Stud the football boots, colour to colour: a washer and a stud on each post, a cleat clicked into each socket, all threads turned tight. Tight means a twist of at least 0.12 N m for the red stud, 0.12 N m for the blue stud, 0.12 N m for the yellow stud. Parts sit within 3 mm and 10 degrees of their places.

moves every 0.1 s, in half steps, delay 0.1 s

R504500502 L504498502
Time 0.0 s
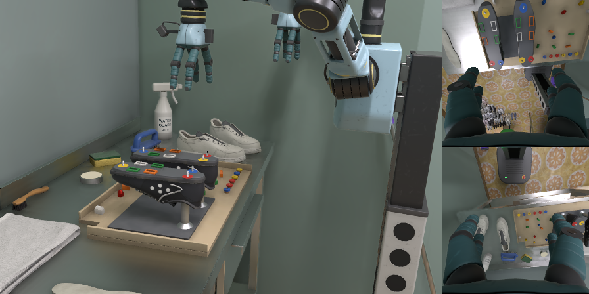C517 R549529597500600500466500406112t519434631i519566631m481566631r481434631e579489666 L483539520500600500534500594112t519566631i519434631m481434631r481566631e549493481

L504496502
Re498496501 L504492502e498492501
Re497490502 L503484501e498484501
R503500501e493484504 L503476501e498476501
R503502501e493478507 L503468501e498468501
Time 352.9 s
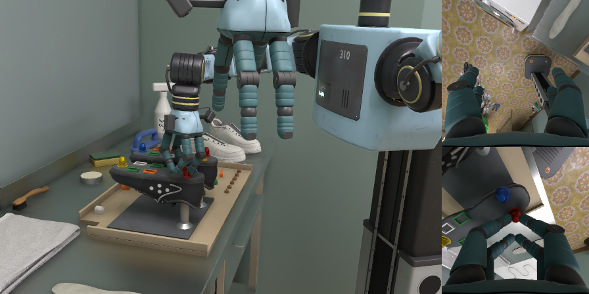C517 R479584491494600495560500420009t519488631i519513631m481506628r481492629e495536569 L508526372500600500477500597112t519566631i519434631m481434631r481566631e584480377

R497502521500632500500
R500502522500632500500
R505502521500632500500
R507502522500632500500e501508494
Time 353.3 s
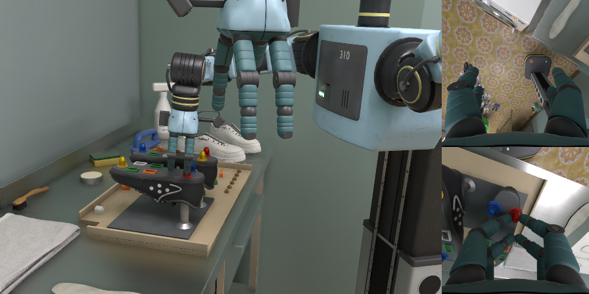C517 R478584494492600501489500401009t519488631i519513631m481506628r481492629e496538569 L508526372500600500477500597112t519566631i519434631m481434631r481566631e584480377

R511502519500630500500
R513502515500624500500
R511502512500590500500
hold
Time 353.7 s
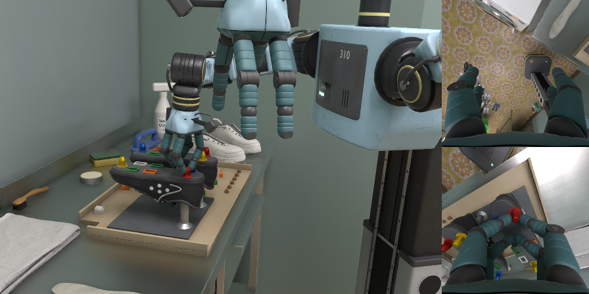C517 R479584497495600506426500433009t519487631i519513631m481506628r481492629e496540568 L508526372500600500477500597112t519566631i519434631m481434631r481566631e584479377

hold
hold
hold
hold
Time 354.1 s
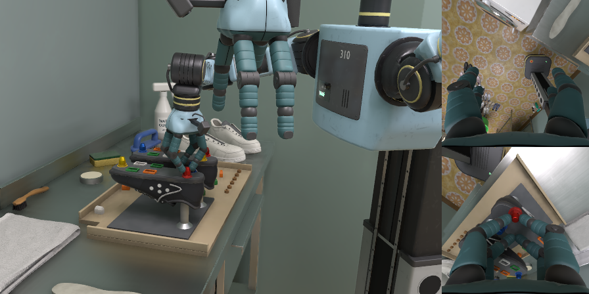C517 R480584497495600506417500444009t519487631i519513631m481506628r481492629e496540568 L508526372500600500477500597112t519566631i519434631m481434631r481566631e584479377

R504500502t500502499i500496499m500499500r500501500
R504500499501492502500t500499500i500499500m500499500r500499500
R499500496501454502500t500498500i500502500m500502500r500498500
R494500492500410500500t500496500i500504500m500504500r500496500
R494500487500378500500m500505500r500496500
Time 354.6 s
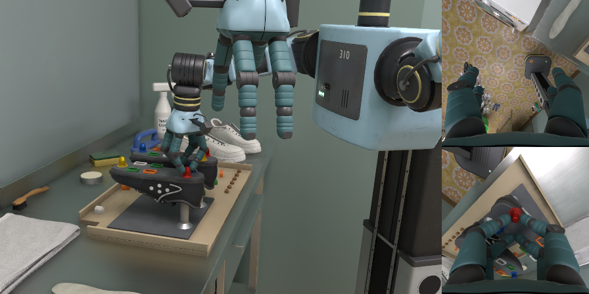C517 R479584496494600506431500428014t519485631i519515631m481508629r481490629e496539568 L508526372500600500477500597112t519566631i519434631m481434631r481566631e584479377

R494498485500364500500
R496498483498358501500m500503500r500497500e497482502
R499498481498356501500t500499500m500505501r500496501e497482502
R505498482499356503500m500505502r500496501e498484504
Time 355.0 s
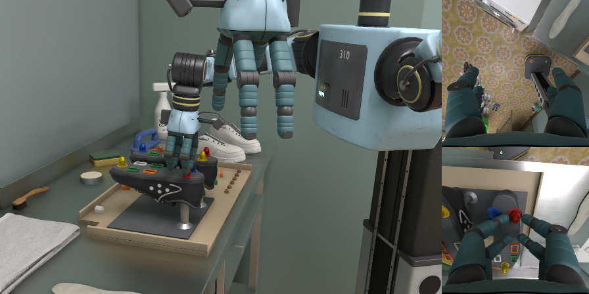C517 R478584493492600499504500400018t519483631i519517631m481513629r481486629e496537569 L508526372500600500477500597112t519566631i519434631m481434631r481566631e584480377

R508498483499358503500m500505502r500496501
R512498485501358502500r500497501
R515498487500358500500
R518498490500356500500
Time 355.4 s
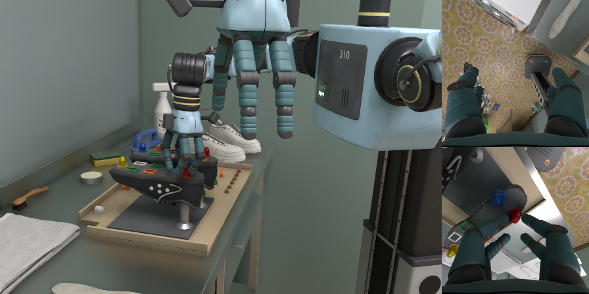C517 R480584490494600493576500435019t519482631i519518631m481517631r481483631e495535569 L508526372500600500477500597112t519566631i519434631m481434631r481566631e584479377

R519500492498364501500
R515500497498402501500m500501500
hold
R506498501500480500500
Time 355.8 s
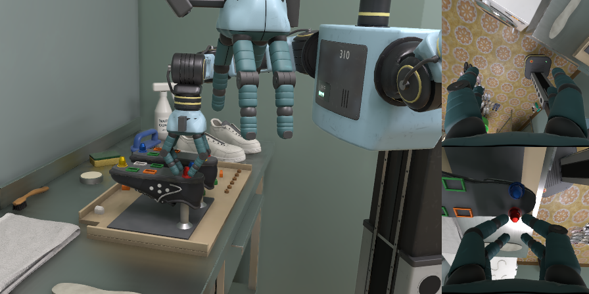C517 R482584489499600491600500491019t519482631i519518631m481518631r481482631e495535569 L508526372500600500477500597112t519566631i519434631m481434631r481566631e584479377

hold
hold
hold
R501500504t500505500i500495500m500495500r500504500
R499500506
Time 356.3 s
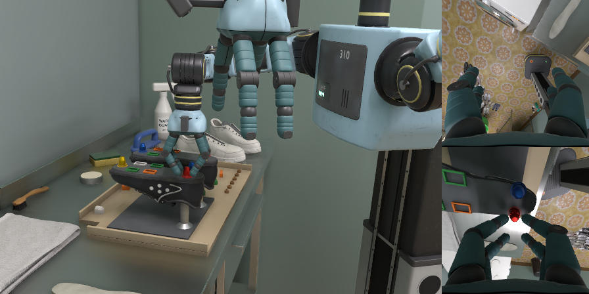C517 R482584488500600491600500494019t519482631i519517631m481518631r481482631e495535569 L508526372500600500477500597112t519566631i519434631m481434631r481566631e584479377

Ri500495500r500504500
R499500503t500501500i500499500m500499500r500501500
R501502502t500504498i500491496m500493497r500507497
R499504503500508500500t500506498i500490496m500492497r500508497
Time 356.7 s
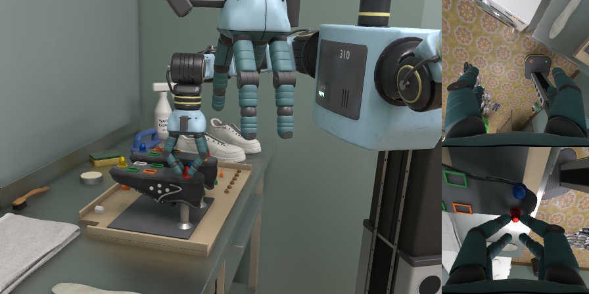C517 R482584489500600491600500493012t519486631i519515632m481513631r481486631e495535569 L508526372500600500477500597112t519566631i519434631m481434631r481566631e584479377

R493504504500546500500
R488504508500590500500e500500500
R483504511500624500500
R484504516500638500500r500501500
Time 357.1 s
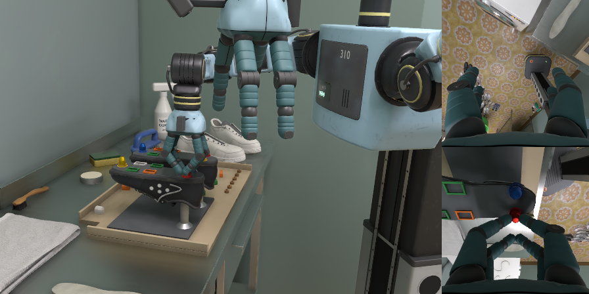C517 R481584489497600492593500464009t519488630i519513631m481507628r481493628e495535569 L508526372500600500477500597112t519566631i519434631m481434631r481566631e584479377

R486504519500642500500
R490504521500644500500
R494504523500644500500
R498504526500646500500e502508499
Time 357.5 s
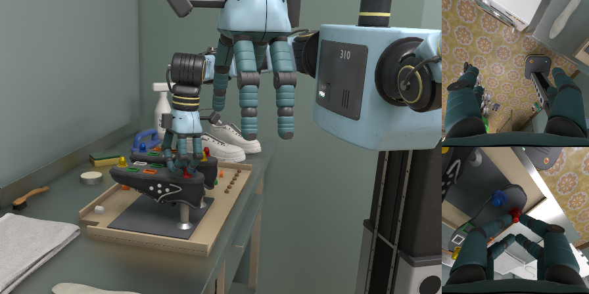C517 R478584492492600497538500408009t519488630i519513631m481507628r481493629e496537569 L508526372500600500477500597112t519566631i519434631m481434631r481566631e584479377

R502504525500646500500e501506497
R507504524501644502500
R510504522501644502500
R513504520501636502500
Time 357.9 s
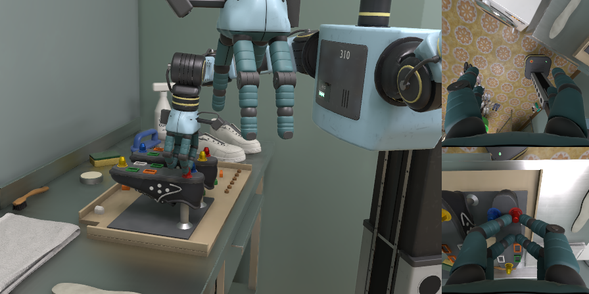C517 R478584495493600503457500410009t519488630i519513630m481507628r481493629e496538568 L508526372500600500477500597112t519566631i519434631m481434631r481566631e584480377

R512504514500600500500
hold
hold
hold
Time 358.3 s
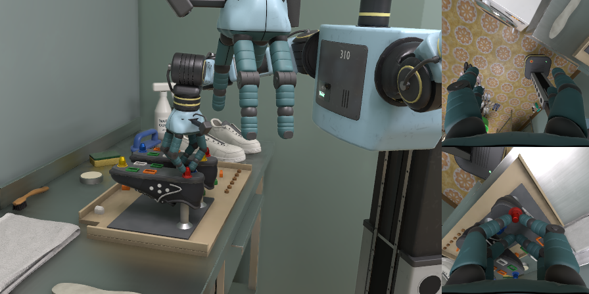C517 R480584497495600507418500443009t519488630i519513630m481507628r481493629e496540568 L508526372500600500477500597112t519566631i519434631m481434631r481566631e584480377

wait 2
R502502503t500502500i500496499m500499500
R504500502t500499500i500499500m500499500r500499500
Rt500498500i500502500m500502500r500498500
R502502503500492500500t500496500i500504500m500505500r500495500
R499502498500456500500t500496500i500504500
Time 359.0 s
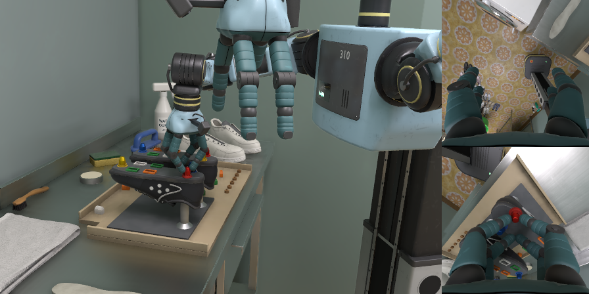C517 R480584497495600507417500444012t518486631i519514631m481508629r481491629e496540568 L508526372500600500477500597112t519566631i519434631m481434631r481566631e584480377

R494500495501412502500
R492498488501380502500i500503500
R493498486501366502500i500501500m500503501r500497501e497484502
R496498483500362500500t500499500m500505501r500496501e497482502
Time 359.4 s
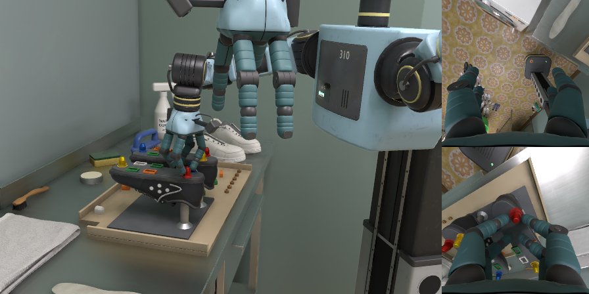C517 R479584495492600504453500412019t518483631i519518631m481512629r481488629e496538568 L508526372500600500477500597112t519566631i519434631m481434631r481566631e584480377

R498500482500360500500m500505502r500495502e498486504
R503500483500360500500m500505501e498486504
R508500483498360501500i500501500m500503501r500497501
R512498485498362501500
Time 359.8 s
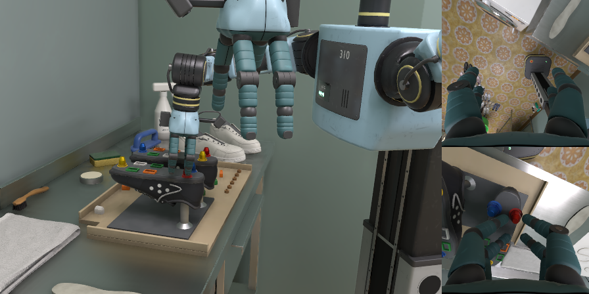C517 R478584492492600497532500405020t518482631i519518631m481517630r481483631e495536569 L508526372500600500477500597112t519566631i519434631m481434631r481566631e584480377

R514498485500362500500t500499500
R518498490500360500500
R519500492500360500500r500499500
R522502497500360500500
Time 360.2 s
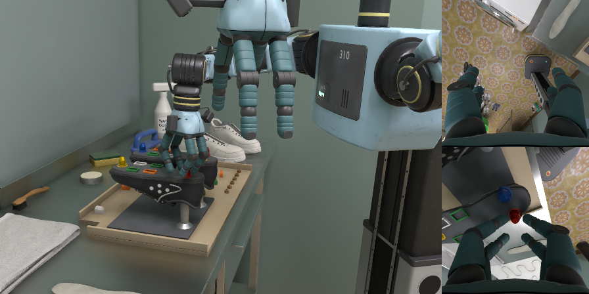C517 R481584489496600492590500457022t518481631i519519631m481518631r481482631e495535569 L508526372500600500477500597112t519566631i519434631m481434631r481566631e584480377

R522504500498360501500e498490501
R522506504498360501500
R520506508500368500500
R516504509500406500500
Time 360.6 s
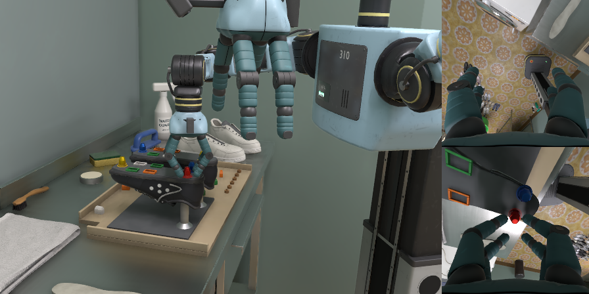C517 R484585489503600492593500535022t518481631i519519631m481518631r481481631e495534569 L508526372500600500477500597112t519566631i519434631m481434631r481566631e584480377

R509502506500448500500
hold
hold
hold
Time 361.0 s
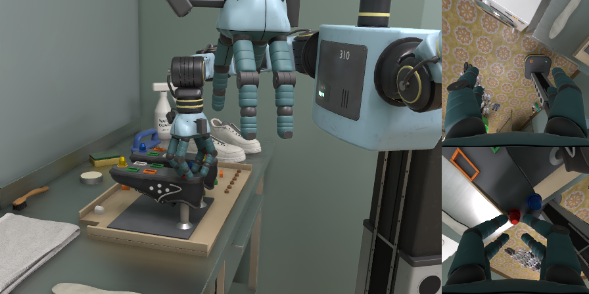C517 R486586490506600493578500563022t518481631i519519631m481518631r481481631e495534569 L508526372500600500477500597112t519566631i519434631m481434631r481566631e584480377

hold
R501500502
R498500501
hold
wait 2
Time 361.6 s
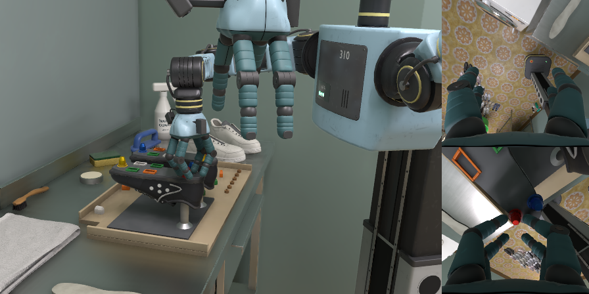C517 R485586490506600493578500563022t518481631i519519631m481518631r481481631e495534569 L508526372500600500477500597112t519566631i519434631m481434631r481566631e584480377

hold
Rt500504500i500496500m500496500r500504500
hold
Rt500504500i500496500m500496500r500504500
Rt500504500i500501500m500496500r500504500
Rt500504500i500501500m500496500r500504500
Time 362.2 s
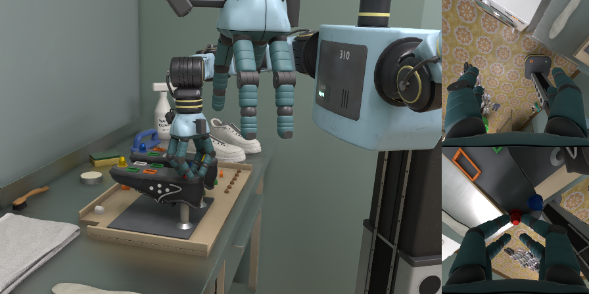C517 R485586490505600493578500563016t518485631i519517631m481514631r481485631e495534569 L508526372500600500477500597112t519566631i519434631m481434631r481566631e584480377

Rt500501500i500498500m500499500r500501500
Rt500512495i500479492m500483492r500517492
Rt500523487i500463478m500468479r500533479
Rt500529481i500457468m500463470r500537470
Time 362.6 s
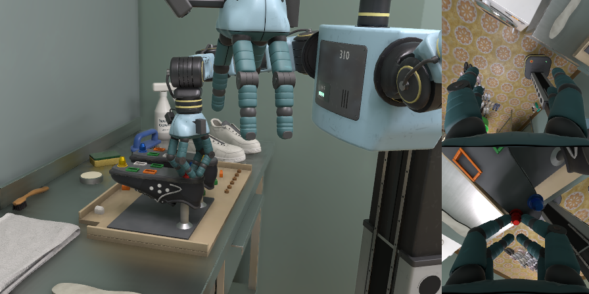C517 R485586490505600493578500563011t518487630i519515631m481505628r481494628e495534569 L508526372500600500477500597112t519566631i519434631m481434631r481566631e584480377

R501498502500506500500t500527483i500459470m500469475r500531475
R499498498500528500500t500527484m500469476r500531476
R498496497500556500500t500527484i500458469m500468474r500532474
R494496495500576500500t500525486i500460473m500470478r500530478
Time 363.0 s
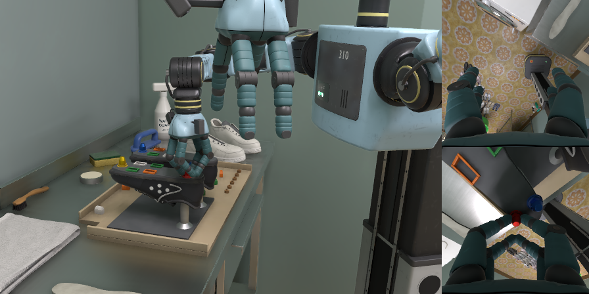C517 R484586490505600493585500552010t519489629i519514631m481504627r481495627e495534569 L508526373500600500477500597112t519566631i519434631m481434631r481566631e584480377

R492498496500584500500t500527483i500457468m500467474r500533474
R491498497500586500500
R489498498500588500500t500527484i500458469m500468474
R490496500498588501500r500532474
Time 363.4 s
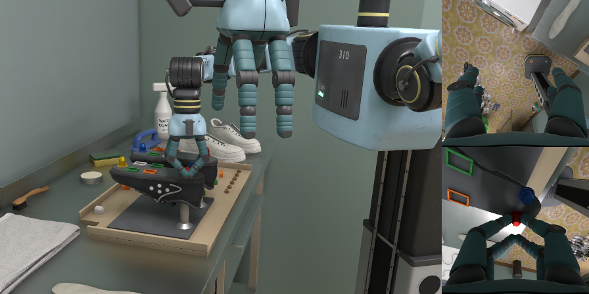C517 R482586489501600491600499506010t519489629i519514631m481504627r481495628e495535569 L508526373500600500477500597112t519566631i519434631m481434631r481566631e584480377

R488496501498588501500e500498500
R489498502501588502500
R490498507500584500500t500523488i500463476m500473481r500527481
R493496504500560500500t500525486i500460472m500470477r500530477
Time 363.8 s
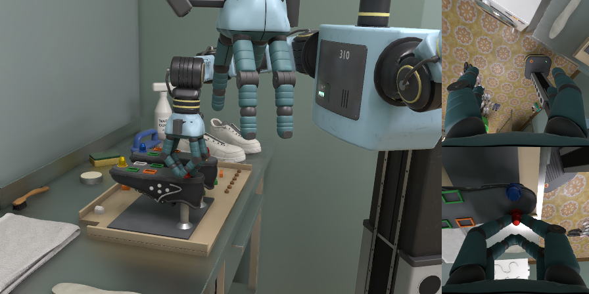C517 R480586489497600492591500458010t518488630i519514631m481504627r481495628e495536569 L508526372500600500477500597112t519566631i519434631m481434631r481566631e584479377

R497496502500534500500t501527484i500458469m500469475r500532475
Ri500459470
Rt501526484
hold
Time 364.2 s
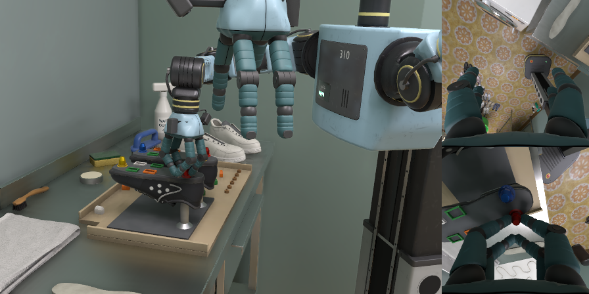C517 R480586490496600493583499445010t518488630i519514631m481504627r481495628e495536569 L508526373500600500477500597112t519566631i519434631m481434631r481566631e584479377

hold
R499498503500522500500
R496498505500542500500
R495498506500558500500
R495498506501562502500
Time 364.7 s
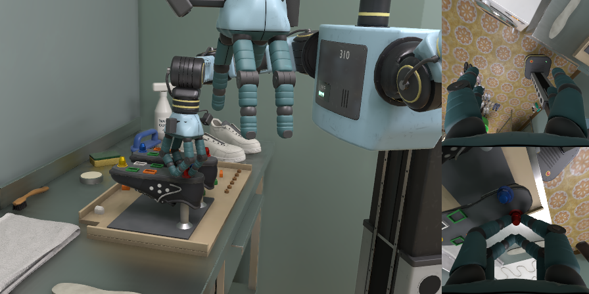C517 R479586490495600493575499434010t517488630i519514631m481504627r481495628e496536569 L508526373500600500477500597112t519566631i519434631m481434631r481566631e584479377

R496498505501546502500
hold
hold
R498496501500504500500
